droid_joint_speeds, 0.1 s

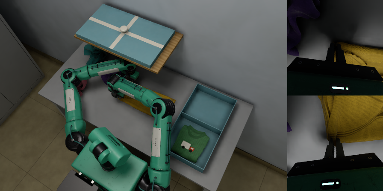R joints 122 -19 -109 75 125 -68 83, 470 266 28, 6 7 -100, 1 -100 -7, 6. L joints 102 45 -93 95 98 -100 -129, 605 266 28, -5 8 -100, 0 -100 -8, 7. Torso joints 385. Base. Camera -96 -393 1452, 39 32 -86, 52 -85 -8

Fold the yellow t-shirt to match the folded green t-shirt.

[0.01, 0.02, 0.04, -0.01, -0.01, 0.04, 0.02, 0.95, 0.04, 0.01, -0.02, 0.01, -0.03, -0.08, -0.01, 0.96, 0.000, 0.000, 0.000, 0.00]
